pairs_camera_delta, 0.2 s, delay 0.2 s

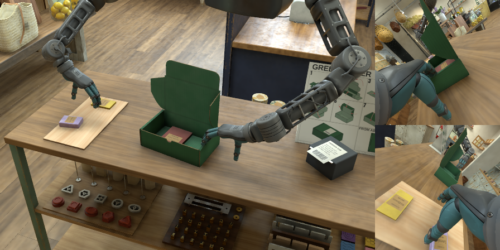R -399 -99 1625, -2 82 57, 93 22 -29, 96, tips 15 -10 123, 21 103 125, 4 104 125, -12 105 121. L 116 80 1416, -30 70 65, 83 53 -18, 96, tips 16 12 123, 21 -104 124, 4 -106 125, -13 -107 122. Base. Camera 1776, 1 -82 -57

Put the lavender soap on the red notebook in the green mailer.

R: position x=-13 y=+8 z=-3 rotation rx=-0.1 ry=+12.4 rz=+8.6 grip=-17 thumb thumb_x=+0 thumb_y=+11 thumb_z=+2 index index_x=+0 index_y=-9 index_z=+1 middle middle_x=+0 middle_y=-8 middle_z=+0 ring ring_x=+0 ring_y=-11 ring_z=+0 | L: position x=+5 y=+10 z=+9 rotation rx=-0.8 ry=+1.4 rz=-2.3 grip=-9 thumb thumb_x=+0 thumb_y=+1 thumb_z=+0 index index_x=+0 index_y=+13 index_z=+3 middle middle_x=-1 middle_y=+8 middle_z=+2 ring ring_x=+0 ring_y=+0 ring_z=+0 | base forward=+0 left=+0 turn_left=+0.0
